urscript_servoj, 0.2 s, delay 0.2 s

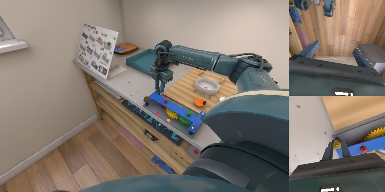R joints 70 69 -69 94 -97 92 110, 455 -408 58, 0 0 -100, -100 -7 0, 25. L joints 111 76 -97 139 -76 95 -117, 289 269 150, 0 0 -100, 0 100 0, 110. Torso joints 340. Base. Head -36 42. Camera 97 -49 455, 60 -44 -67, -59 -81 0
servoj([1.2189, 1.2043, -1.2109, 1.6464, -1.6918, 1.6083, 1.9146]) # right
rq_move(197) # right
servoj([1.9369, 1.3342, -1.6861, 2.4275, -1.3324, 1.6635, -2.0422]) # left
rq_move(0) # left
set_torso([0.340])
set_base([0.000, 0.000, 0.0000])
set_head([-0.6288, 0.7299])

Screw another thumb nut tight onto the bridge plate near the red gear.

servoj([1.2157, 1.2040, -1.2068, 1.6466, -1.6930, 1.6096, 1.9966]) # right
rq_move(223) # right
set_base([0.000, 0.000, -0.0001])
